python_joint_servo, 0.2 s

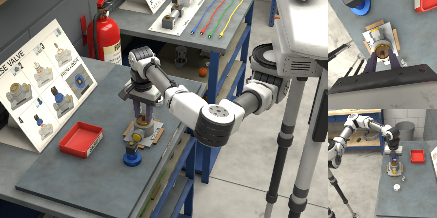R joints -65 101 83 123 -103 -90 -125, 638 15 978, 0 0 -100, 92 -40 0, 32. Torso joints 639. Base. Camera 480 1257 1997, 6 -78 -62, -100 -7 0
arm.servo_j([-1.135, 1.767, 1.443, 2.143, -1.805, -1.570, -2.182])
arm.gripper.move(0.032)
torso.move(0.639)
base.move(0.000, 0.000, 0.000)

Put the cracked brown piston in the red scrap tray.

arm.gripper.move(0.001)
